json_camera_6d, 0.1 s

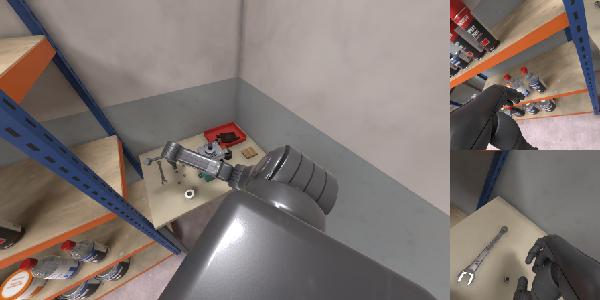R -275 77 803, 0 68 73, -48 -64 60, 13, tips 17 27 106, 18 66 108, 6 43 74, -10 41 66, -21 39 60. L -394 439 376, 0 67 74, 80 44 -40, 96, tips 15 12 123, 21 -106 124, 4 -106 125, -13 -107 122, -28 -104 102. Base. Head -58 47. Camera 717, 0 -68 -74
{"right": {"position": [-0.275, 0.077, 0.803], "rotation": [-0.879, 0.349, -0.326, -0.477, -0.644, 0.598], "gripper": 0.013, "thumb": [0.017, 0.027, 0.106], "index": [0.018, 0.066, 0.108], "middle": [0.006, 0.043, 0.074], "ring": [-0.010, 0.041, 0.066], "little": [-0.021, 0.039, 0.060]}, "left": {"position": [-0.394, 0.439, 0.376], "rotation": [0.597, -0.591, 0.542, 0.802, 0.442, -0.402], "gripper": 0.096, "thumb": [0.015, 0.012, 0.123], "index": [0.021, -0.106, 0.124], "middle": [0.004, -0.106, 0.125], "ring": [-0.013, -0.107, 0.122], "little": [-0.028, -0.104, 0.102]}, "base": [0.000, 0.000, 0.000], "head": [-1.013, 0.827]}

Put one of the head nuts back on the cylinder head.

{"right": {"position": [-0.274, 0.106, 0.835], "rotation": [-0.878, 0.350, -0.326, -0.479, -0.646, 0.595], "gripper": 0.013, "thumb": [0.017, 0.026, 0.106], "index": [0.018, 0.066, 0.108], "middle": [0.005, 0.044, 0.074], "ring": [-0.010, 0.041, 0.066], "little": [-0.021, 0.038, 0.060]}, "left": {"position": [-0.394, 0.439, 0.376], "rotation": [0.597, -0.591, 0.542, 0.802, 0.442, -0.402], "gripper": 0.096, "thumb": [0.015, 0.012, 0.123], "index": [0.021, -0.106, 0.124], "middle": [0.004, -0.106, 0.125], "ring": [-0.013, -0.107, 0.122], "little": [-0.028, -0.104, 0.102]}, "base": [0.000, 0.000, 0.000], "head": [-1.012, 0.826]}
